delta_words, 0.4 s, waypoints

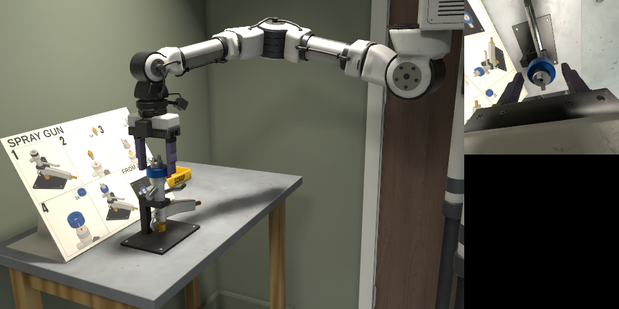R -181 304 1028, 0 100 -1, 87 0 -49, 72. Base. Camera 1284, -1 26 96, 100 3 0

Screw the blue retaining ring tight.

R right 8 up 57 away 1 ccw 2 tipleft 3 B500500500
